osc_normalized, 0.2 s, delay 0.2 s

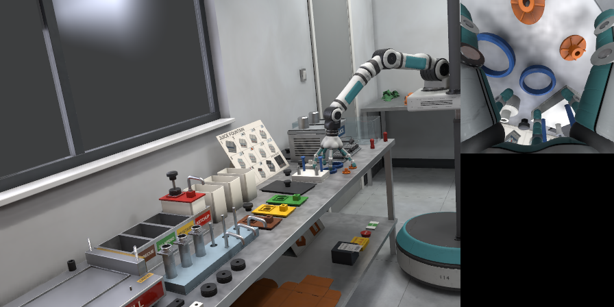R 450 596 35, 10 7 -99, 31 95 9, 158, tips 0 -122 125, 110 -35 131, 34 46 146, -48 66 147, -54 -18 146. Base. Camera -349 2556 616, 57 -80 -21, -82 -55 -14

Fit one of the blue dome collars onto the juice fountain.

[0.001, -0.001, -0.022, 0.000, 0.000, 0.000, -1.00, 0.000, 0.000, 0.000, 0.000, 0.000, 0.000, -0.009, 0.013, 0.000, 0.000, 0.000, 0.000, 0.000, 0.000, 0.000, 0.000, 0.000, 0.000]
